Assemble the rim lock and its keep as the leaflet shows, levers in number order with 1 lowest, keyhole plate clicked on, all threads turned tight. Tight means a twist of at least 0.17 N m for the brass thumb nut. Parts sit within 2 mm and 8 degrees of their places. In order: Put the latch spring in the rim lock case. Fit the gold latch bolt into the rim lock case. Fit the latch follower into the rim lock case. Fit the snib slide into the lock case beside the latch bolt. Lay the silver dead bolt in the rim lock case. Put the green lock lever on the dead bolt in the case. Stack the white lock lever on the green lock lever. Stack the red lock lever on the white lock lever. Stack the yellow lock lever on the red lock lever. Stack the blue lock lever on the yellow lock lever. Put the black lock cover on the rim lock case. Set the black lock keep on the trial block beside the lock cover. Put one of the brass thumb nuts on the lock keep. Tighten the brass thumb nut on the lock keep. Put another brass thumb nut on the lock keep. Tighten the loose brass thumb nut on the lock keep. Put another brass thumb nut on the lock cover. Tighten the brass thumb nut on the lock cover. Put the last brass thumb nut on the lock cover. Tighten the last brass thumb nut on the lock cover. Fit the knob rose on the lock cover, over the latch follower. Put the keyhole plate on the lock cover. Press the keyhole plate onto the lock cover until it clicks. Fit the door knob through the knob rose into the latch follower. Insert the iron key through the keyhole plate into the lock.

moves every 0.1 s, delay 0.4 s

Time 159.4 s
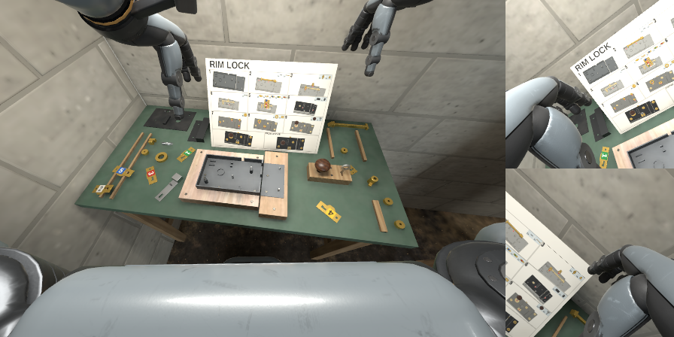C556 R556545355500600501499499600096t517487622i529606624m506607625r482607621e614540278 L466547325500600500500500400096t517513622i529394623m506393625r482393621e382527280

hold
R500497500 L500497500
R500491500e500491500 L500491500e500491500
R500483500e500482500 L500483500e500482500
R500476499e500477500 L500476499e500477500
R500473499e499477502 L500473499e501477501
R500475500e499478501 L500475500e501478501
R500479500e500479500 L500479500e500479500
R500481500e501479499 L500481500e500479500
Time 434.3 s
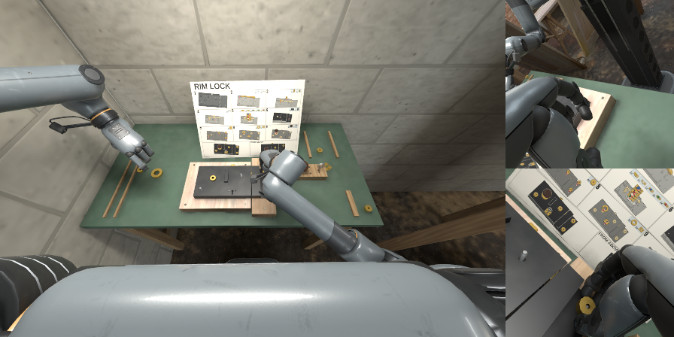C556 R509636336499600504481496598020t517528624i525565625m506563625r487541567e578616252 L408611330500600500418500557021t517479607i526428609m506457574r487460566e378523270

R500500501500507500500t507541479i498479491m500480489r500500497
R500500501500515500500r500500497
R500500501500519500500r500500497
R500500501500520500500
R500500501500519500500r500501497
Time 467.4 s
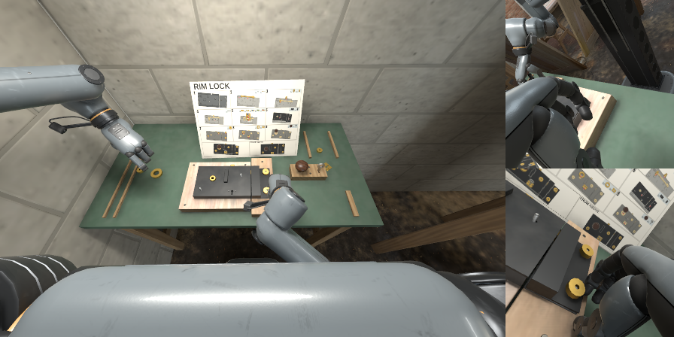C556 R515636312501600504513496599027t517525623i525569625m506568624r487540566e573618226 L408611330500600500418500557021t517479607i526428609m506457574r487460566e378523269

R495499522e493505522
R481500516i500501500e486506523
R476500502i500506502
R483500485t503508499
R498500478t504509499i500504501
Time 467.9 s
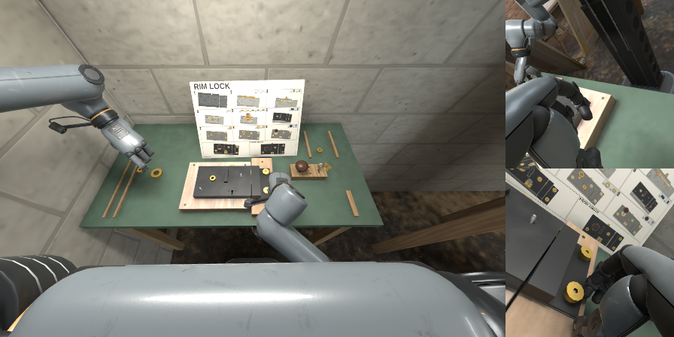C556 R515636315501600504513496599024t517525623i525562623m506568624r487540566e572619229 L408611330500600500418500557021t517479607i526428609m506457574r487460566e378523270

R518499484t501503500i500502500
R525500497m500495499
R520501513t499499500i499493499m500495499
R503500521i499492499m500499500
R482500516i500498500e485505523
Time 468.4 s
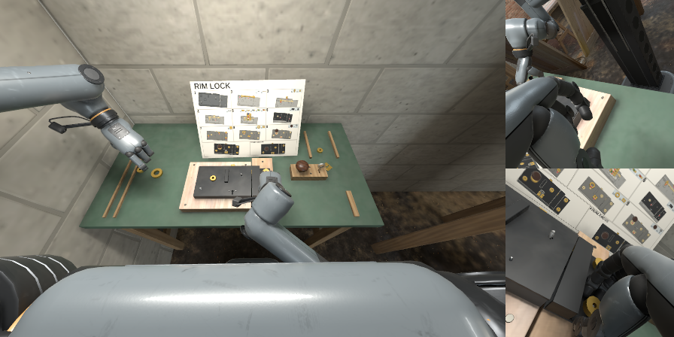C556 R508636313501600505512495599028t517526623i525568625m506573625r487540566e569620231 L408611330500600500418500557021t517479607i526428609m506457574r487460566e379523269

R474500503
R482499486t503508499i500501500
R498499478t504509499
R519500483t502503500
R525500497
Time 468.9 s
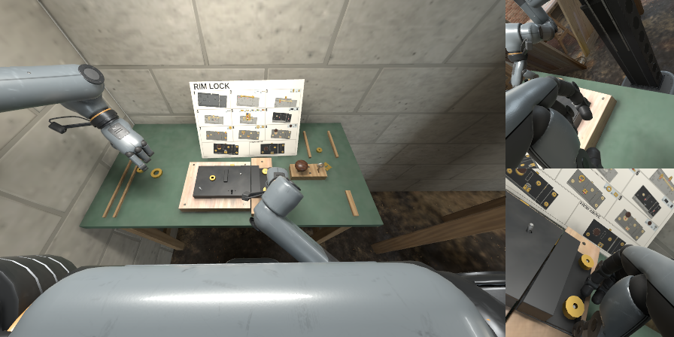C556 R511636319501600504512496599032t514519624i525567625m506568624r487540566e569620234 L408611330500600500418500557021t517479607i526428609m506457574r487460566e378523270

R519501513t500499500m500496499
R502500521i499492499m500499500
R482500517i500498500e485506522
R475500503e485505514
R482500485t502509499i500501500e494501497
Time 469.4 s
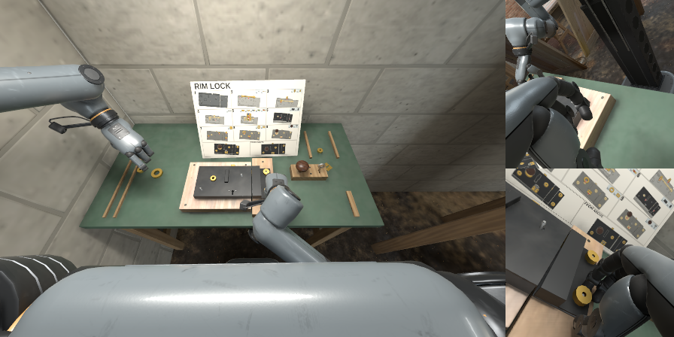C556 R514635313501600505512495599028t517527623i526574625m506569625r487540566e573619229 L408611330500600500418500557021t517479607i526428609m506457574r487460566e378523269

R498499478t503509499i500501500
R518499483t501503500
R525500497
R520501513t500499501m500496499
R502500521t500499500i499492498
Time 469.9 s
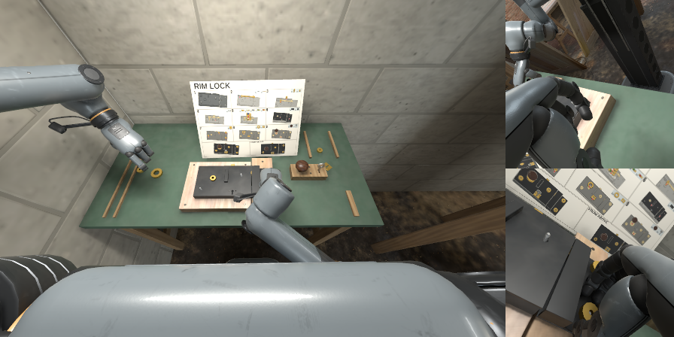C556 R508636316501600504512496599028t516524623i525567625m506568625r487540566e569620234 L408611329500600500418500557021t517479607i526428609m506457574r487460566e379523269

R482500516i500498500
R474500503
R482500485t503508499i500501500e494501498
R498499478t503509499e508497487
R519500484t501504500
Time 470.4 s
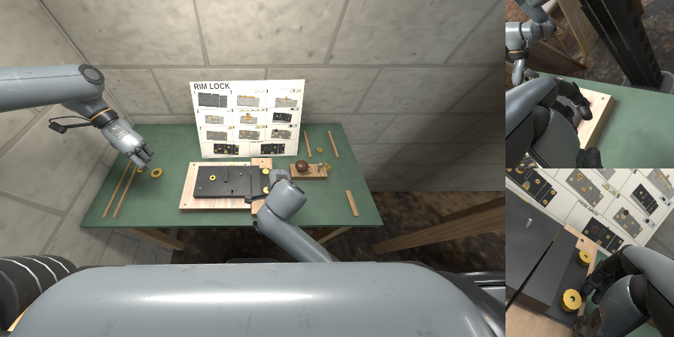C556 R514636318501600504512496599029t516523624i525568624m506568625r487540566e572619233 L408611330500600500418500557021t517479607i526428609m506457574r487460566e378523270

R526501497t500500501
R519501513t500499500
R502499521t500499500i499493499
R482499516i500498500
R474500503
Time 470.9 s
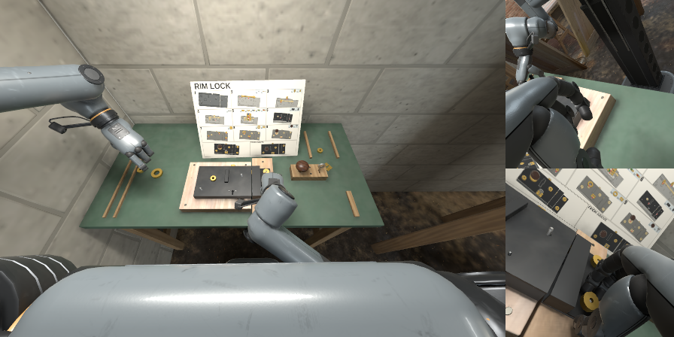C556 R511635313500600505512495599029t517527623i526574625m506571625r487540566e572619230 L409611329500600500418500557021t517479607i526428609m506457574r487460566e379523269

R482500485t502508499i500501500
R498500478t503509499e507497487
R518500484t501504499e520493484
R525500497t501500500
R519500513t500499500i499493499
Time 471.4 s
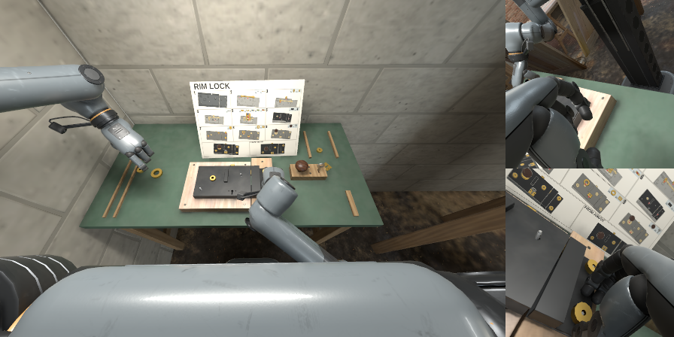C556 R509636318501600504512496599032t514519624i525567624m506568625r487540566e569620236 L408611330500600500418500557021t517479607i526428609m506457574r487460566e378523270

R503500521i499492499
R482500516i500498500
R475501502
R480501484i500501500
R496501478t508506500
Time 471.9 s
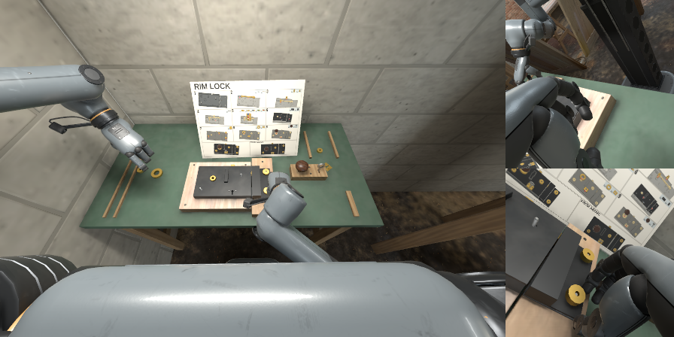C556 R515636315501600504512496599026t517526623i526569624m506568625r487540566e574618231 L408611330500600500418500557021t517479607i526428609m506457574r487460566e378523270

R517500484t503503500e520494483
R525500497t500501500
R520501513t499500500
R504500520i499493499
R482499516i500498500
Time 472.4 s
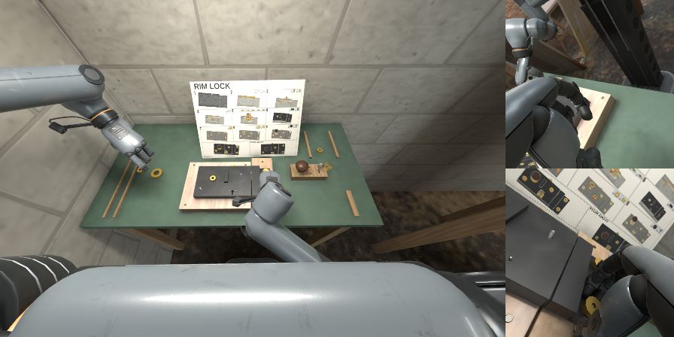C556 R508636314501600505512495599029t517525623i525568624m506572626r487540566e570620233 L408611330500600500418500557021t517479607i526428609m506457574r487460566e379523269

R474499503
R482500486t503508499i500501500
R499500478t504509499
R519500483t501503500e520493483
R524500490
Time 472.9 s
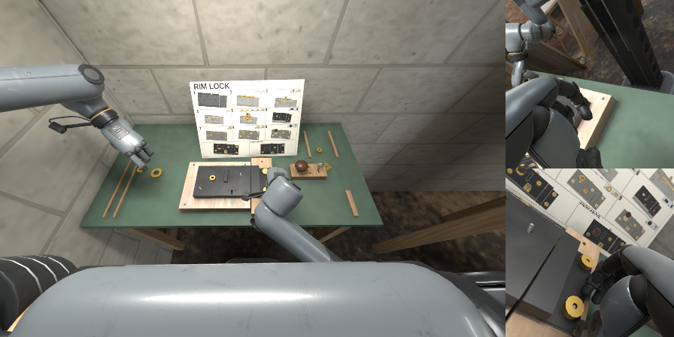C556 R511636319501600504512496599032t514519624i525567624m506568625r487540566e571620236 L408611330500600500418500557021t517479607i526428609m506457574r487460566e378523270

R516500495t499499500i499492499
R505500497i499490499
Rt500499500i499490499
Ri499490498
R500500505i499490498
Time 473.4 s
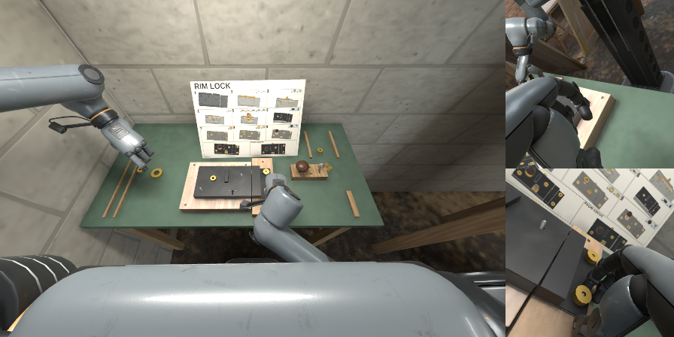C556 R513636312501600505512495599029t517527624i526576625m506568625r487540566e575618230 L408611329500600500418500557021t517479607i526428609m506457574r487460566e378523269

R502500517i499489498
R496500522
R482500516i500501500
R476499502i500505501
R482499485t503509499i500505501
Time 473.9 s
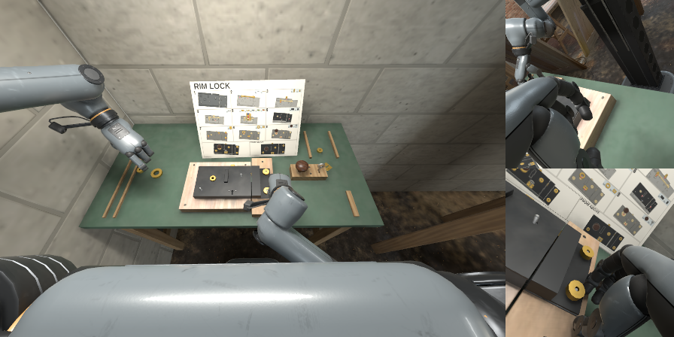C556 R515636313501600504513496599026t517526624i526569625m506568625r487540566e576618230 L408611330500600500418500557021t517479607i526428609m506457574r487460566e378523269

R498500478t503509499i500503501e508497487
R518500483t501503499i500502500
R526501497
R521501514t500498500m500494498
R503500521i499492499m500499500
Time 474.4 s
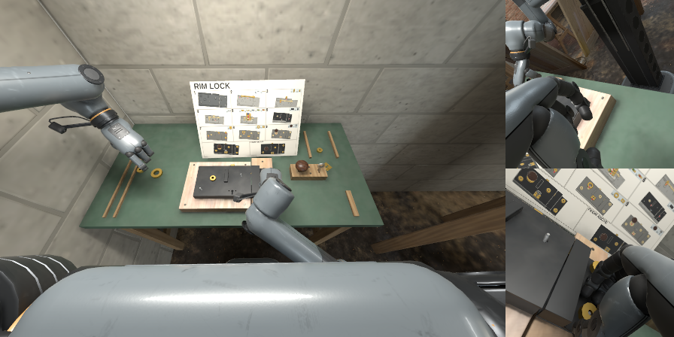C556 R508636316501600504512496599027t516524624i525566624m506568625r487540566e570620235 L408611330500600500418500557021t517479607i526428609m506457574r487460566e378523269

R482500516i500498500
R474501502t501503500
R480501484t503504500i500501500
R496501478t508507500e506498487
R518500484t503503500e520493484
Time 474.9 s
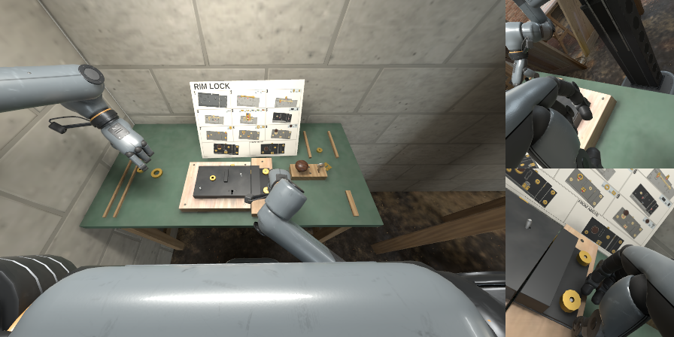C556 R514636318500600504512496599029t516522624i525568624m506567624r487540566e574619235 L408611330500600500418500557021t517479607i526428609m506457574r487460566e378523270

R526500497
R521500513t499499500i499493499m500494498
R503499521i499492499m500499499
R482500516i500498500
R474501502
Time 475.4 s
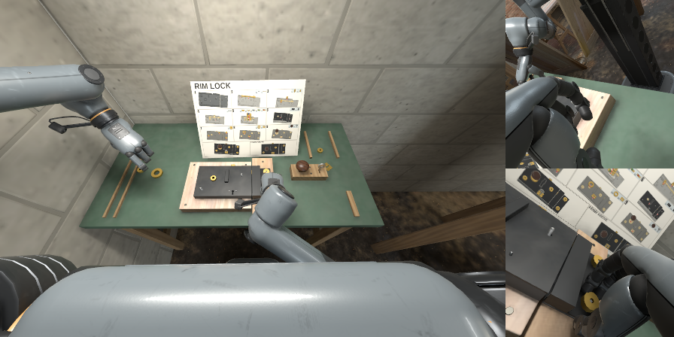C556 R511635312500600505512495599031t518526623i526574625m506573626r487540566e575619232 L409611329500600500418500557021t517479607i526428609m506457574r487460566e379523269

R480501484t504503500i500501500
R497501478t508506500i500501500
R518500484t503503500e520493483
R526500497t500501500m500495499e521492491
R522500514t499500500m500494499
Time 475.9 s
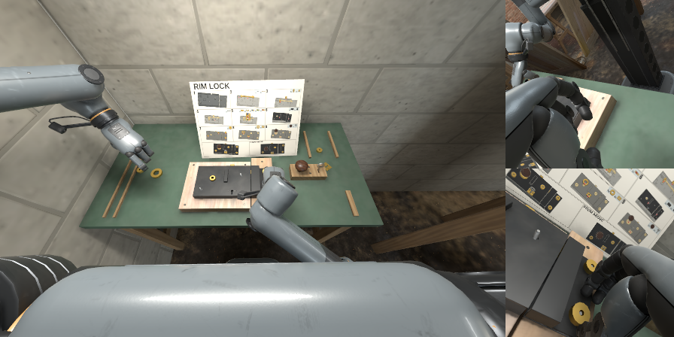C556 R509635318501600504512496599030t510521623i525567625m506568624r487540566e571620237 L408611330500600500418500557021t517479607i526428609m506457574r487460566e378523270

R503500521i499492499m500499500
R482500515i500498500
R474500502
R481500486t503508499i500501500
R499500478t504509499
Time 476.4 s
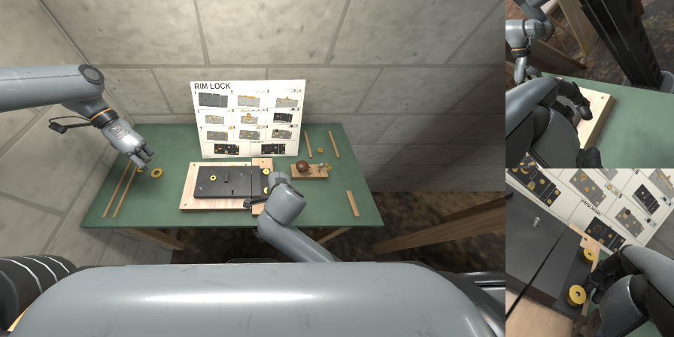C556 R515636315501600504512496599027t517526624i526570625m506568624r487540566e576618233 L408611330500600500418500557021t517479607i526428609m506457574r487460566e378523270

R519499483t501503500e520493483
R521500494500497500500m500495499
R505501506499490500500t499499500m500494499
R490500511499483500500i499490499m500499500
R491499507500479500500t500499500i499492499
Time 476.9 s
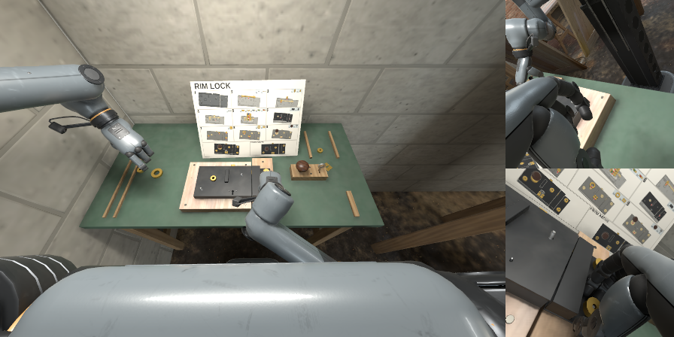C556 R509636313501600504512495599028t517526623i525568625m506573626r487540566e572619234 L409611329500600500418500557021t517479607i526428609m506457574r487460566e379523269

R497499503500482500500
R500499500500490500500i500501500
hold
Ri500502500
hold
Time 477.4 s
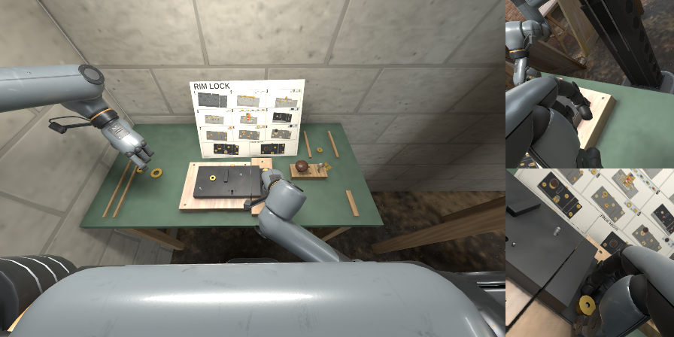C556 R510636315500600504490496599025t517526623i525567625m506568625r487540566e580617237 L408611330500600500418500557021t517479607i526428609m506457574r487460566e378523270

hold
hold
R500501501
hold
hold
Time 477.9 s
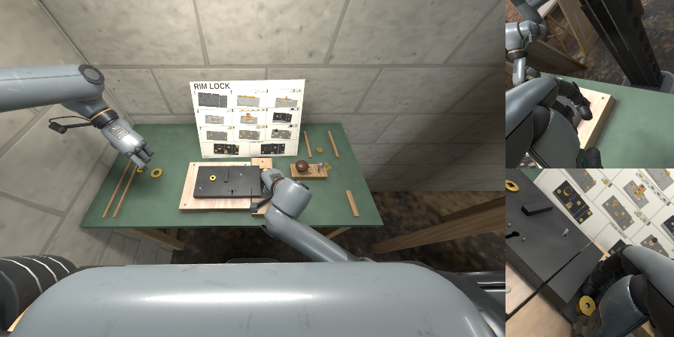C556 R510636316500600504481496598026t517526624i525568625m506568625r487540566e583615237 L408611330500600500418500557021t517479607i526428609m506457574r487460566e378523270

Rt500503500i500498500m500497500
Rt500505500i500495500m500495500
Rt500506500m500495500
Rt500506500i500495500m500495500
Rt500502500i500500499m500494500
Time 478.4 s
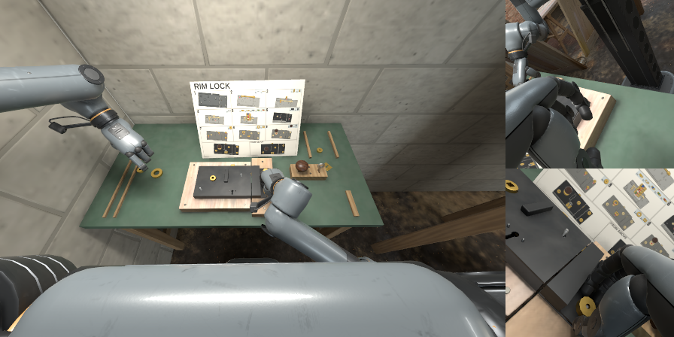C556 R510636316500600504481496598026t517525624i525568625m506568625r487540566e583616238 L408611330500600500418500557021t517479607i526428609m506457574r487460566e378523270

Rt501509498i500496499m500497499
R500501500t503526491i499488496m500490494r500501498
Rt505540481i498481493m500483490r500500497
R500501500501501500500t506543477i498479491m500480489r500500497
R500500501501508500500t507542478i498478491r500500497
R500500501500515500500m500479489r500500497
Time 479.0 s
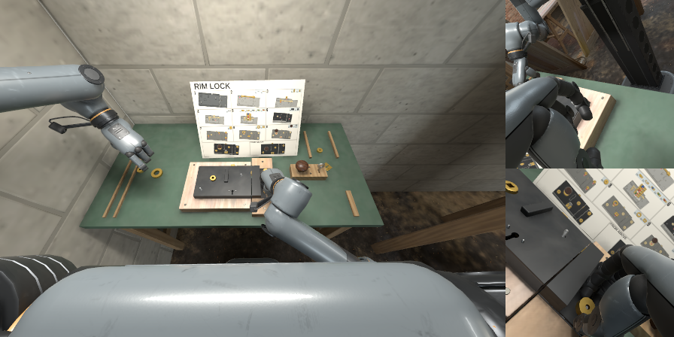C556 R510636316500600504481496598018t516528624i525563624m506562625r487540566e583616238 L408611330500600500418500557021t517479607i526428609m506457574r487460566e378523270

R500500501500519500500r500500497
R500500501500520500500r500500497e479507500
R500500501500519500500
R501500501500519500500t512542478r500501498
R501500501500515500500
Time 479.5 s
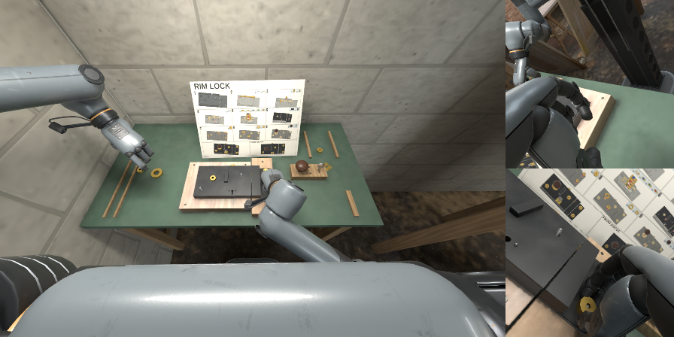C556 R509636316500600504496496600014t514531623i525562624m506561624r487540561e579617237 L408611330500600500418500557021t517479607i526428609m506457574r487460566e378523270

R500500501500510500500
R500500501500507500500t514542478r500501499
R500500500500506500500
R500500501500507500500
R500500501500507500500t516542478r500501499
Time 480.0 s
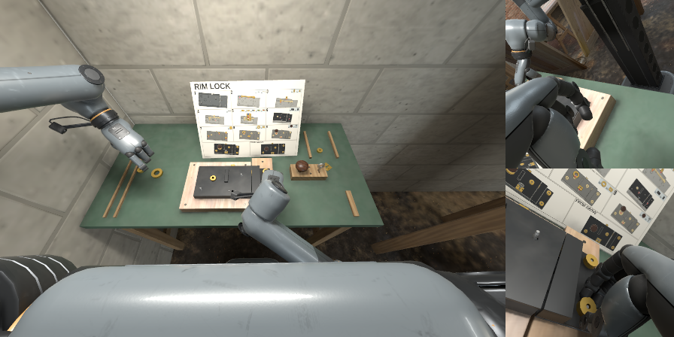C556 R510636316501600504527496596014t511531623i525562624m506561624r487541558e568621236 L408611330500600500418500557021t517479607i526428609m506457574r487460566e378523270

R500500501500507500500
R500500501500507500500
R499500501500507500500
R500500500500497500500
Rt517543477
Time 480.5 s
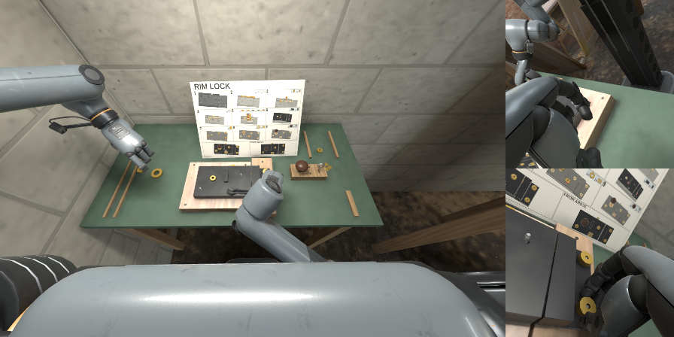C556 R510636316502600504538496592014t511531623i525562624m506560624r486543557e563621237 L408611330500600500418500557021t517479607i526428609m506457574r487460566e378523270

hold
R499500501500501500500
hold
Rt509524492i499488496m500491496
Rt500501500i500500501m500499500
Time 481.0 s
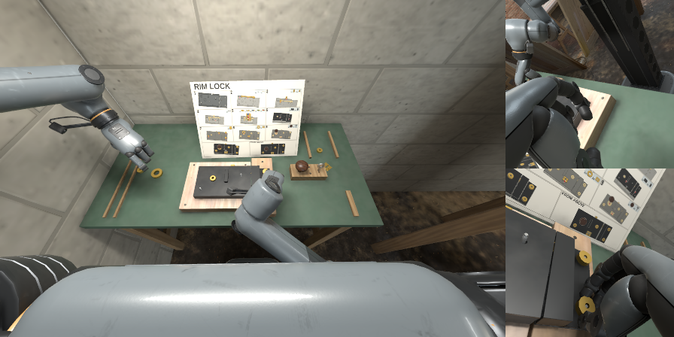C556 R510636316502600504539496592014t513531623i525562624m506559624r486543556e563621236 L408611330500600500418500557021t517479607i526428609m506457574r487460566e378523270

Rt500499500i500501500m500501500
Rt501499500i500502500m500501500
Rt501499499i500502499m500501499
Rt502498500i500503500m500502500
Rt503496500i500504500m500505500r500499504
Rt504497500i500502500m500506500r500497506
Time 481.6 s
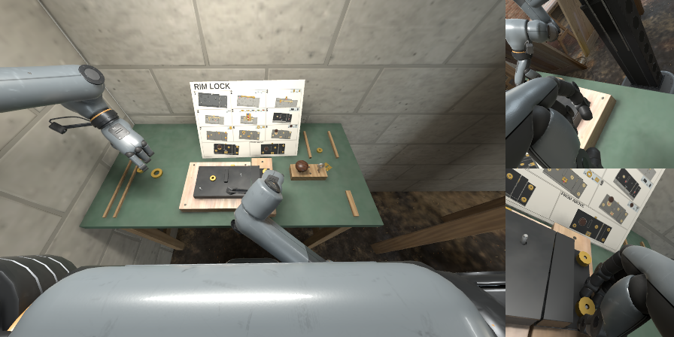C556 R510636316502600504539496592018t512528624i525564625m506561625r486543556e562622236 L408611330500600500418500557021t517479607i526428609m506457574r487460566e378523270

R500501500500493500500t504499500m500503500r500497507
R500500500500482500500t502501500i500499500r500499505
R500500500500474500500t501502500r500500504
R501500500500471500500
R501499500500477501500r500500502e530491503
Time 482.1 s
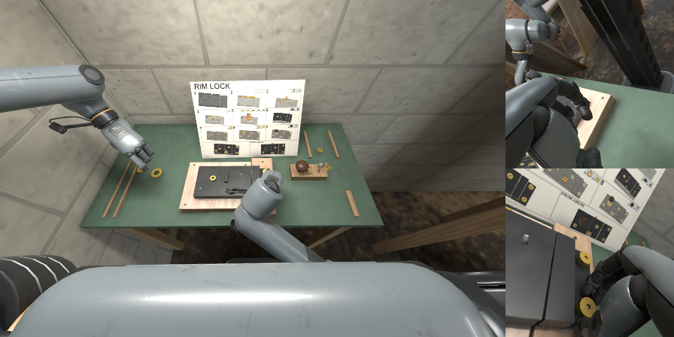C556 R509636316502600504538496592027t515524623i525568625m506567624r487541561e562622236 L408611330500600500418500557021t517479607i526428609m506457574r487460566e378523270

R500499500500489501500
hold
hold
hold
Rt500504500i500495500m500496500
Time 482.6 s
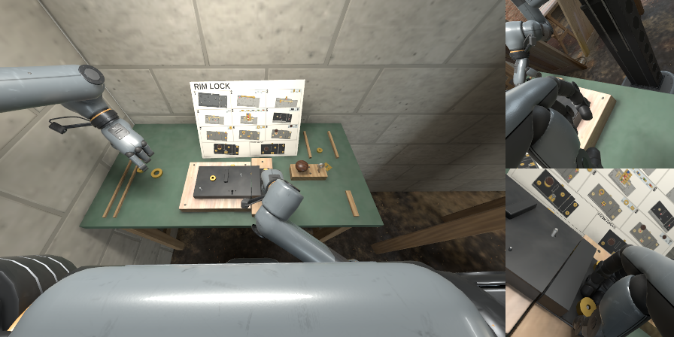C556 R509636316500600504497496600025t517526623i525567625m506567624r487540566e576618237 L408611330500600500418500557021t517479607i526428609m506457574r487460566e378523270

hold
Rt500499500i499495500m500495500
Ri499494500m500495500
Rt500501500i500499500m500500499
Rt501518496i499492497m500494497r500500499
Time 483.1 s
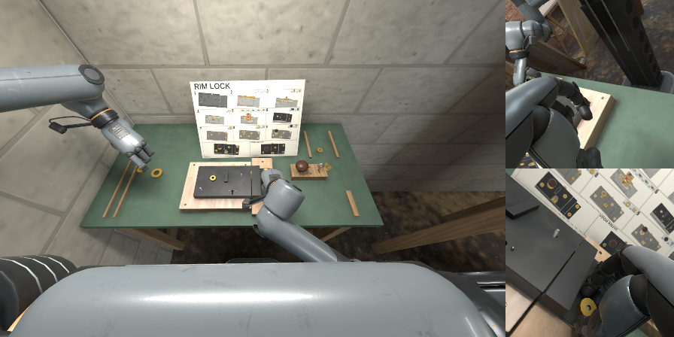C556 R509636316500600504496496600022t517527623i525564625m506565624r487540567e578618237 L408611330500600500418500557021t517479607i526428609m506457574r487460566e378523270

Rt503534487i499485493m500487493r500500497
Rt506543479i498479490m500481490
R500500501501503500500t506540480i498478490r500500497
R500500501501508500500t506540480i498477490m500480490r500500497
R500500501500512500500r500500497
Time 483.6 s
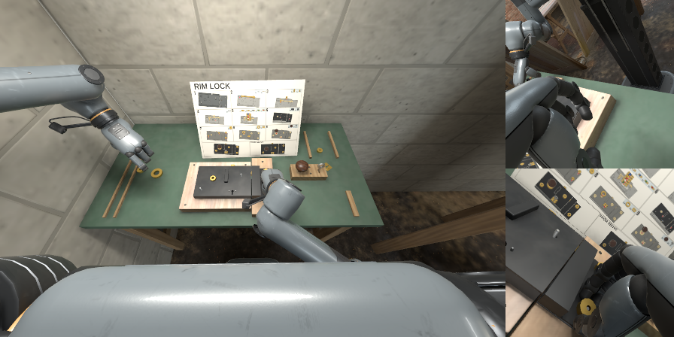C556 R509636316500600504496496600017t517528623i525561625m506562624r487540566e578618237 L408611330500600500418500557021t517479607i526428609m506457574r487460566e378523270

R501500501500514500500r500500497
R501500501500514500500
R501500501500514500500t510541480i498479491r500501497
R502500501500515499500
R502500500500515499500t513541479m500479489r500501498
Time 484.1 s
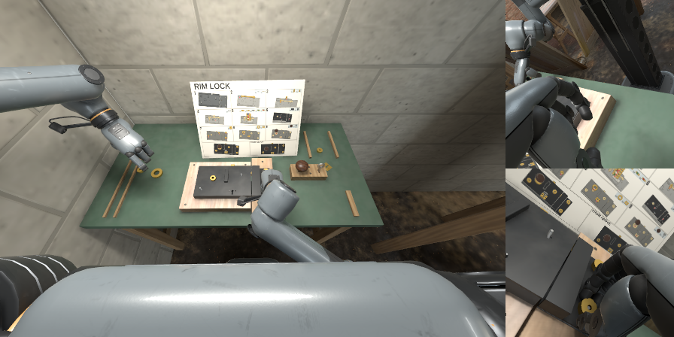C556 R509636316500600504509496599015t514530623i525560624m506562624r487540561e574619236 L408611330500600500418500557021t517479607i526428609m506457574r487460566e378523270

R502500500500512500500
R502500500500508500500
R502500500500506500500t514541479r500501499
R501500500500499500500
hold
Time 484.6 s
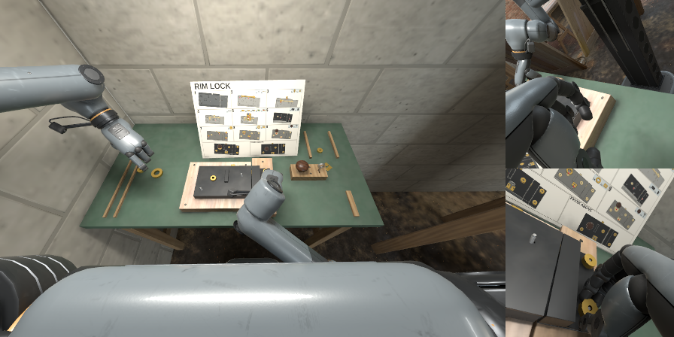C556 R509636316502600504534496594015t511530623i525559624m506562624r487541557e564621236 L408611330500600500418500557021t517479607i526428609m506457574r487460566e379523270

Rt514542479m500478489r500501500
hold
Rt508540479i498481492
R501500500500500500500
hold
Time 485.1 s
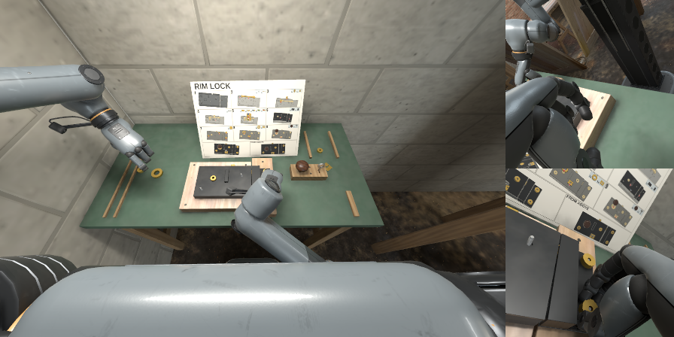C556 R509636316502600504536496593014t517530623i525558624m506562624r486542556e563622236 L408611330500600500418500557021t517479607i526428609m506457574r487460566e379523270

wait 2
Rt504531487i499486494m500483492
Rt501511497i500495498m500494498
Rt500499500i500501500m500501500
Ri500501500m500501500
Rt501499500i500501500m500502500
Rt501499500i500502500m500502500
Rt500497500i501506500m500504500r500499501
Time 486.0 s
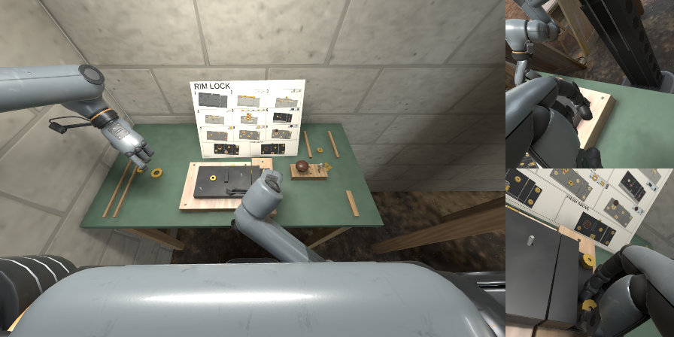C556 R509636316502600504536496593015t518529623i525559624m506563624r486543557e563622236 L408611330500600500418500557021t517479607i526428609m506457574r487460566e378523270

Rt499497500i501507500m500503500r500499505
R500500499500498500500t498498500m500501500r500499505
R501500499500489500500t498499500i500502500r500499505
R503500498500478500500t498500500r500499505
R504500498501473500500r500499504
R504499498501474500500r500499503
